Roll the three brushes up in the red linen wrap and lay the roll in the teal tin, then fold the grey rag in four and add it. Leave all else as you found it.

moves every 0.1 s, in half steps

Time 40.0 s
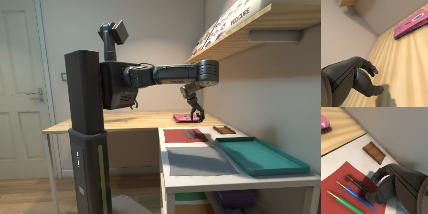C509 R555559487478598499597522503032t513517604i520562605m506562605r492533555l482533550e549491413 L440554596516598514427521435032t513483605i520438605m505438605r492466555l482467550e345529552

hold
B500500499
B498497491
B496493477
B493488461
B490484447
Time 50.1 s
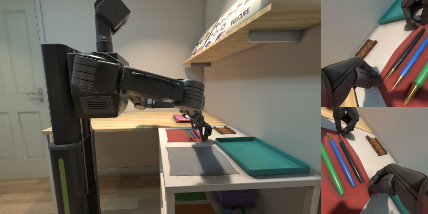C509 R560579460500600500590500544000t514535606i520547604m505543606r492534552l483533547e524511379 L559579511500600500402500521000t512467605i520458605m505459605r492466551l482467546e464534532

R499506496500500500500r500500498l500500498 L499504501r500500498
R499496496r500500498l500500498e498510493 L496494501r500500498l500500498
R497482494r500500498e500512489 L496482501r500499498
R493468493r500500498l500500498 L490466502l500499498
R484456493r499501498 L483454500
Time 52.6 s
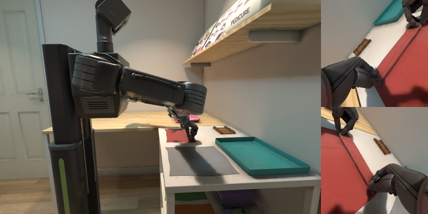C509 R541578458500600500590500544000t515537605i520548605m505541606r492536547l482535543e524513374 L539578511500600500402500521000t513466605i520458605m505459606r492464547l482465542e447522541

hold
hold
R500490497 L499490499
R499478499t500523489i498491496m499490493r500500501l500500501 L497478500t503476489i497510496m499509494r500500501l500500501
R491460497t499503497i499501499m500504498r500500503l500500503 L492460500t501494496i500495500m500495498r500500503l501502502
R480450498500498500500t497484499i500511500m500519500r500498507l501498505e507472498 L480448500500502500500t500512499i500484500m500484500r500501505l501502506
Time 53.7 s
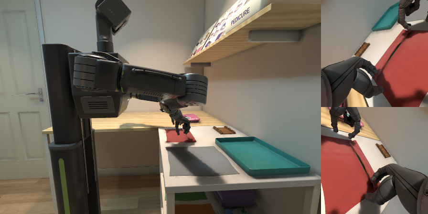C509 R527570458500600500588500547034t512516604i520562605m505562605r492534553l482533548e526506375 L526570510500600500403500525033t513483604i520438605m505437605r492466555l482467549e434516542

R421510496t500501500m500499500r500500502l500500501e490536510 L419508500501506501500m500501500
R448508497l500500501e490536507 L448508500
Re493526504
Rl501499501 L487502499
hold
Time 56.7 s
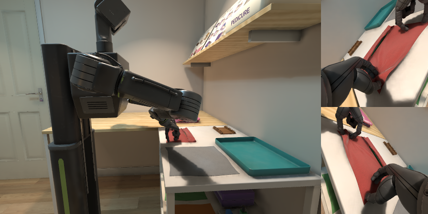C509 R515579459500600500588500547032t512516604i520561605m505561605r492534555l482532550e521520378 L515579510500600500405500530015t514471602i519442605m505445604r492466552l483467547e423521537

Rm501500501 Lt499503501m500501501r500500498l500500498
Rt500505500i500495500m500496500 Lt500495499i500506499m500504500r500500498l500500498
Ri500494500m500495500 Lt501485495i499511498m500508498r500500498
Rt500505500i500494500m500495500 Lt502480492i499513497m500511496r500500498l500499498
R497506497t500504500i500494500m500495500 Lt502484493i499511497m499509496r500499498
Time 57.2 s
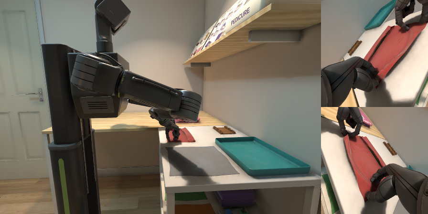C509 R516579459500600500588500547024t512521604i520557606m505557605r492534555l482532550e521520378 L515579510500600500405500530000t514460599i519450604m505452602r492466549l482466545e423521537

Rt500504500i500493500m500495500 Li499509497m499507497
Rt500504500i500493500m500495500 Lt501490496r500499498l500499499
Rt500504500i499492499m500495500 Li498510497m500506498
Rt500504500i499497499m500495500 Lt501489495i498511497m500506498r500499499l500499499
Rt500504500m500495500 Lt501489495
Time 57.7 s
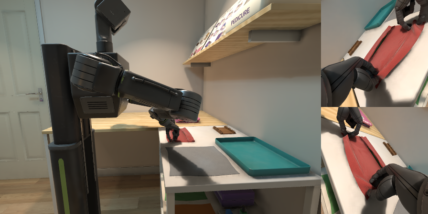C509 R515579459500600501588500547013t512526604i521554606m505550605r492534555l482532550e521520378 L515579510500600500405500530000t515460600i519450604m504455602r492464547l482465543e423521537

Rt500504500m500494500 Lt501488494i498512496m500507497
Rt500505500m500494500 Lt501487494i498512496
Rt500505500m500494500 Lm500507497
Rt500505500m500494500
Rt500505500m500499500 Lt501486493i498513495
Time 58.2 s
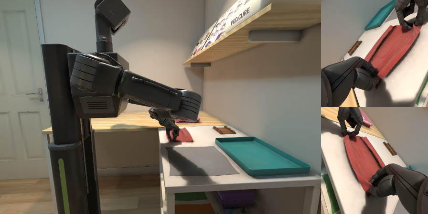C509 R515579459500600500588500548003t512532605i520552605m506543606r492534555l482532550e521520378 L515579510500600500405500530000t514460600i519450605m504455603r492464547l482465543e423521537

Rt500505500 Lm500508496
Rt500506500
Rt500507500
Ri500498500m499497499
Rt501514494i499493498m499492496r500500499l500501499
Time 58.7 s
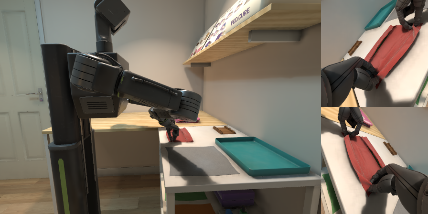C509 R515579459500600500588500548001t512535606i520551605m506545606r492534555l482532550e521520378 L515579510500600500405500530000t514460600i519450605m505455603r492464547l482465543e423521537

Rt503526489i498487496m498486493r500500497l500500498
Rt504531485i498486495m498483491
Rl501500498
Rr500500498l501501498
Rr500500498
R501498496i498490496r500500498l500500498 L499496501
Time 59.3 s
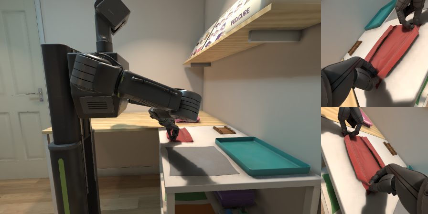C509 R515579459500600500588500548000t513537605i520546604m506545606r492534551l483533546e521520378 L515579510500600500405500530000t515460600i519450605m505455603r492464547l482465543e423521537

R504482496r500500498l500500498e508478500 L501480501
R515464495r500500498e514462497 L513462501
R530444495r500500498l500500498e517454491 L528444499
R548438496r500501498l500501499e520440488 L548438499
R569438497l500501499e518440484 L569438497
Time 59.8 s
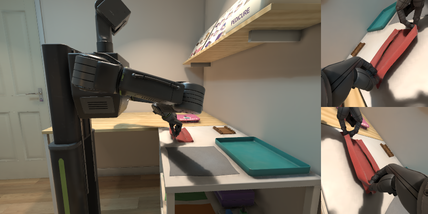C509 R521571459500600500588500548000t513537605i520546605m506544606r492534548l482534544e524514377 L520571510499600500405499530000t515460601i519450605m505456603r492464547l482465543e427518539

R582448498e515446484 L582448498
R585462498r499501499l500501499e511462483 L585462498e607408536
R583474497e507474484 L584474503e634332531
R585490498e504486490 L582488507501498499500e661286508
R588504498r500501499 L585500507e671308481
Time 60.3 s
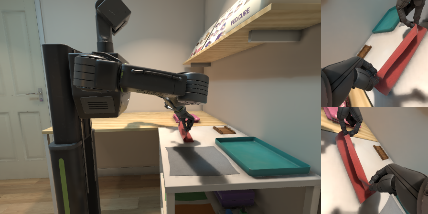C509 R537565459499600500588501548000t513537605i520547605m506544606r491535547l482535543e526506374 L537565511499600501405499530000t515460601i519450605m505456603r492464547l482465543e450495546

R586522497 L585518498e659374462
R581534497 L582534493i498514495
R568544496 L569546492499502499500
R554550496 L556550493
R540548496 L539548494t501485493m500508496
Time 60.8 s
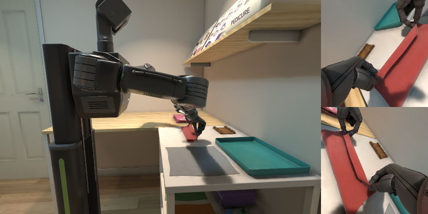C509 R552572459499600500588501547000t514537605i520547605m506544606r492536547l482535543e525508374 L552572511499600500405499530000t515460601i520451605m505456603r492464547l482465543e476479539

R525544497 L527544495
R516530498 L514532497m499509496
Lt501484492i497515494
hold
hold
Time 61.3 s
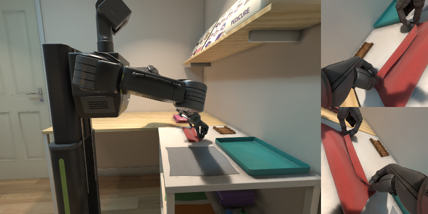C509 R555577459499600500588501548000t514537605i520547605m506544606r492536547l482535543e524512375 L555577511499600500405499530000t514460601i519450606m503457603r492464547l482465543e482482537

hold
hold
hold
hold
hold
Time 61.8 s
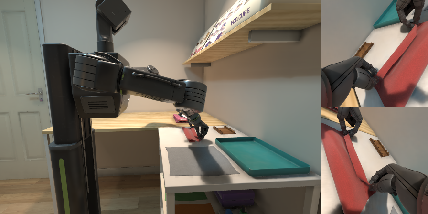C509 R555577459499600500588501547000t514537605i520547605m506544606r492536547l482535543e524512375 L555577511500600500405500530000t514460601i519450606m503457603r492464547l482465543e482482537

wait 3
R497492497t502528487i497491496m498485492 L497492497t501485492i499515494m501507496
R497482497t501514494i499499499m499495496r500499501l500500501 L496482499t500497498i500506497m501499499r500501501l500500501
R491466497500502500500t499488500i500514501m500514500r500498505l500499503 L490466499500498500500t498518503i501490500m502483502r500501503l501502504
R483454497500506500500t500475500i500519501m500525499r500497506l501498506 L483454497500494500500t497531503i500482500m502476502r500502507
R462456494500514500500t499467499i500523500m500524499r500499507l500499504e506478500 L460456501500486500500t497534503i499478500m502477502l501502505
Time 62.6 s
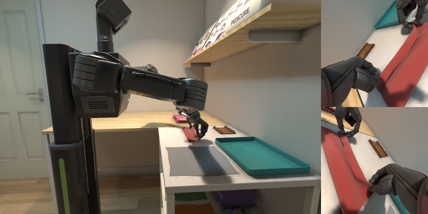C509 R554573459499600500589501546013t513530605i520557606m506555606r492534551l482534546e525510375 L554573511500600500404500529016t513472603i520443606m505444605r492466551l482466546e479480538

R442466494500522500500t499477499i500514500m500516499r500500504e503486506 L441466501500478500500t499521501i499486500m501484501
R440484493500524500500l500500501e500496508 L439484503500478500500t500508500m500493500l500500503e421530533
R449498495500520500500t499497500i500501500m500502500r500500501l500500501 L451496502500482500500i500499500r500500501e448524519
R469504495 L470502499l500500501
R484504496500506500500l500500501 L486502497500494500500
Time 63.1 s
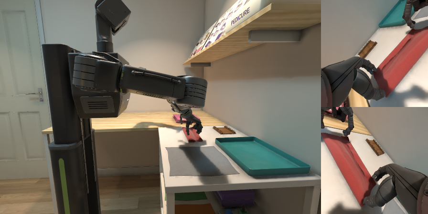C509 R545570458499600500594500535051t512507605i520571605m506571605r492534555l482534548e525509375 L544570512499600500402500517050t512492604i520429606m505430605r492466555l482467550e466484543

hold
hold
hold
hold
R497510497l501499501 L497510497
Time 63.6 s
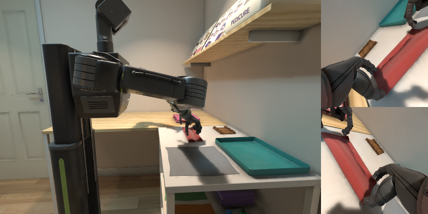C509 R544570458500600500594500534051t512507605i520571605m506571605r492534555l482533549e525509376 L544570512500600500401500516050t512492604i520429606m505430605r492466555l482467550e465485544

R497524497 L496524499
R496538499 L496536499e527502492
R496544499 L496544499e530504492
R496540499 L496540499e531504491
R497534497e492530503 L496534499e524506495
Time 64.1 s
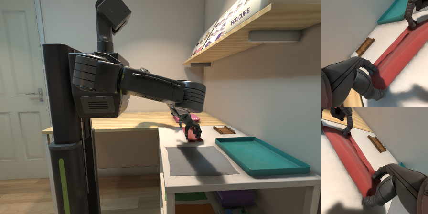C509 R544577458499600500594501534051t512507605i520571605m506571605r492534555l482533550e524513376 L543577512499600500401499516050t512492604i520429606m505430605r492466555l482467550e469486543

L497520497
R499510499 L497510497
hold
hold
hold
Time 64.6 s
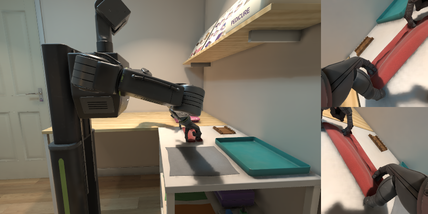C509 R544579458500600500594500534051t512507605i520571605m505571605r492534555l482533550e523515376 L543579512500600500401500516050t512492604i520429605m505430605r492466555l482467550e470486542

Rt500502500i500497500m500498501 Lt500497500i500503500m500502501
Rt500504500i500495500m500495501 Lt500495500i500505500m500505501
Lt500495500
Rt500504500i500495500m500495500 Lt500495500i500505500m500505500
Rt500504500i500495500m500495500 Lt500496500i500505500m500505500
Rt500504500i500495500m500495500 Lt500496500i500505500m500505500
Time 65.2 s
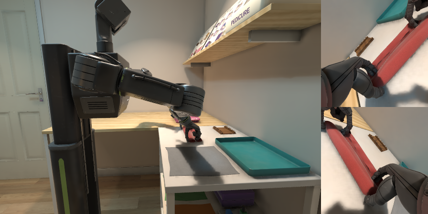C509 R544579458500600500594500534042t512511605i520566605m506566605r492534555l482533550e523515376 L543579511500600500401500516040t512487604i520434605m505435605r492466555l482467550e470487542

Rt500504500i500495500 Lt500496500i500505500m500504500
Rt500505500i500495500m500496501 Lt500496500i500505500m500504500
Ri500495500m500496501 Lt500496500i500505500m500504500
Rt500505500i500494500m500496501 Lt500495500i500505500m500504500
Rt500505500i500494500m500495500 Lt500495500i500506500m500504500
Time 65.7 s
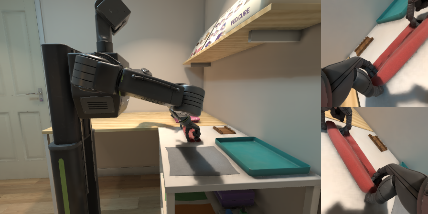C509 R544579458500600500594500534031t512516605i520560606m506560605r492534555l482533550e523515376 L543579511500600500401500516032t512484605i520437606m505441605r492466555l482467550e470486542

Rt500505500i500494500m500495500 Lt500495500i500506500m500504500
Rt500506500i500494500m500495500 Lt500494500i500506500m500504501
Rt500506499i500493499m500495500 Li500507499m500504500
Rt500506499i499493499m500495500 Lt500494500i500507500m500505500
Rt500506499i499493499m500495500 Lt500494500i500507500m500505500
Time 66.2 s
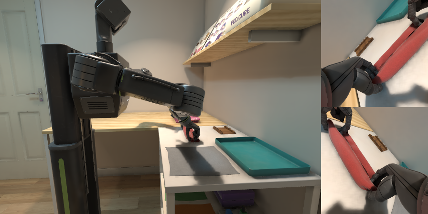C509 R544579458500600501594500534017t512523604i521553606m506553605r492534555l482533550e523515376 L543579511500600500401500516021t512479605i520444606m505447605r492466555l482467550e470486542

Rt500504500i499494500m500495500 Li499506500m500505500
Rt500503500i500494500m500496500 Lt500493499i499508499m500505500
Rt500503500i500494499m500495500 Lt500493499i499508499m500505500
Rt500504500i499492499m500495500 Li499508499m500505500
Rt500504500i499492499m500495500 Lt500495500i499507500m500505500
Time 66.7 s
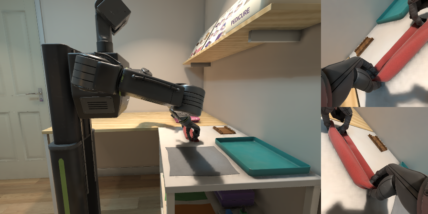C509 R544579458500600501594500534006t513528604i521548606m506546605r492534555l482533550e523515376 L544579511500600500401500516007t513471605i520450606m505454606r492466555l482467550e470486542

Rt500504500m499495500 Lt500495500i499508499m500506500
Rt500505500i499497499m499494500 Lt500494500i499503499m500506500
Rt500506500m500496500 Lt500492499m500507499
Rt500504499i499497499m500499499 Lt500490497i499508498m500504498
Rt501514495i498491497m499494496r500500499l500500499 Lt501479492i498513496m499509494r500500498l500500498
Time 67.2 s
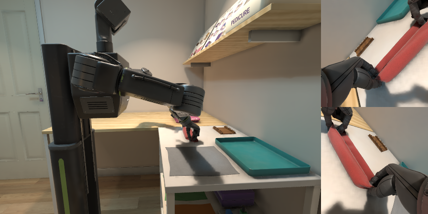C509 R544579458500600500594500534003t513528606i520545606m506543606r492534555l482533550e523515376 L543579511500600500401500516003t514471606i520453606m506457607r492466555l482467550e470486542

Rt502524490i496485495m498489494r500500497l500500498 Lt502470486i496518493m498514491
Rt503530486i495483493m498485492 Lt503469485i495516493m497515491r500500497
Rl501500498 Ll501500498
Rr500500498l501500498 Lr500500498
Rr500500498 Lr500500498l501500498
Rr500500498l500500498 Lr500500498l500500498
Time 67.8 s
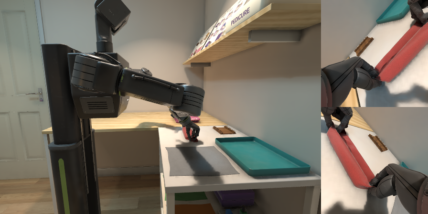C509 R544579459500600500594500534001t513529605i520542605m506542606r492533551l483533547e523515377 L543579511500600500401500516000t514470606i521457606m506457606r492466551l483467546e471486542

Rr500500498l500500498 Lr500500498
Rr500500498 Lr500500498l500500498
R499504496r500500498l500501498 L496504501
R499494496r500501498 L497494500r499499498l500499498e501488499
R499478496 L499478501e504472496
R501458496l500501499 L501458501e504454493
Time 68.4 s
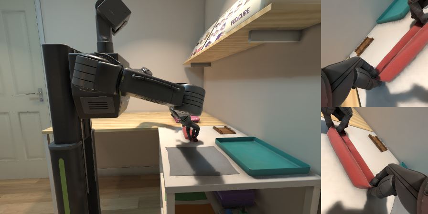C509 R544578459499600500594500534001t513529605i520542605m506542606r492534548l482534544e523515376 L543578511499600500401500516000t514470606i522457606m506457606r492466548l482466543e471485542

R503440494r499501499 L501440501r500499499l500499499e500442492
R501436493e513454496 L501436501e497444492
R500446494l500501499e511450500 L499444501
R501464496r500501499e509458503 L500462503r500499500
hold
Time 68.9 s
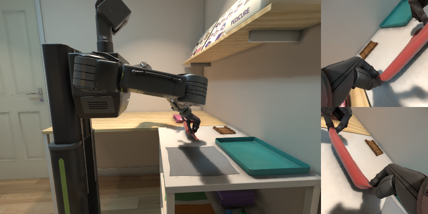C509 R545568458500600500594500534000t513529605i520542605m506542606r491535547l482535543e525507375 L544568512500600500401500516000t514470606i522457606m506457606r492465547l482465543e470476541

hold
Rr500501500
Rt503530486
hold
hold
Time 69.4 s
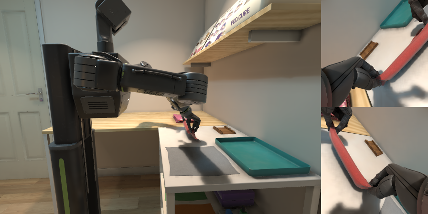C509 R545567458500600500594500534000t513529605i520542605m506542606r492536547l482535542e526505376 L544567512500600500401500516000t514470606i522457606m506457606r492464547l482465543e470474540

L497498500
hold
hold
hold
hold
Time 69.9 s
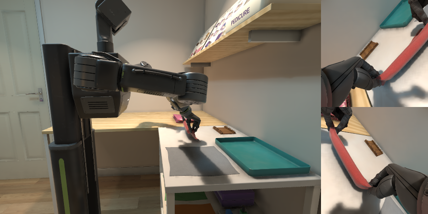C509 R545567458500600500594500534000t513529605i520542605m506542606r492536547l482535542e526505376 L544567512500600500401500516000t514470606i522457606m506457606r492464547l482465543e470474540

hold
hold
hold
R480496495e501486504 L480496500
R462492494e503472508 L459492499
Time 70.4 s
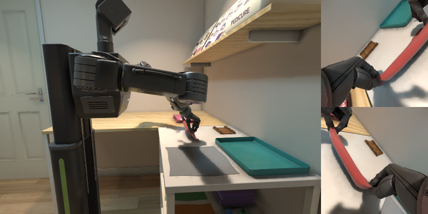C509 R544567458499600500594500534000t513529605i520542605m506542606r492536547l482535542e526505376 L543567512499600500401499516000t514470606i522457606m506457606r492464547l482465543e469475541

R435488493e503472508 L433488497
R414486489e502478510 L414484495
R403484479 L403482482
R405482466e503472500 L403480468
R424482441e505448486 L423480442
